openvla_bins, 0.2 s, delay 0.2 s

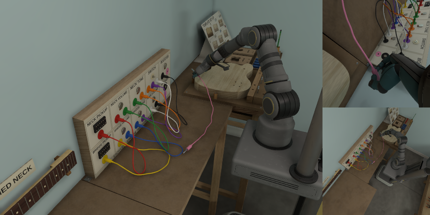R 188 -175 1517, -25 22 94, -80 50 -33, 3, tips 14 27 90, 15 47 92, 5 38 53. Base. Camera 797, -2 -84 -53

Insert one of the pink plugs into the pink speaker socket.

113 156 120 127 118 102 0 128 128 128 128 128 128 128 128 128 128 128 128
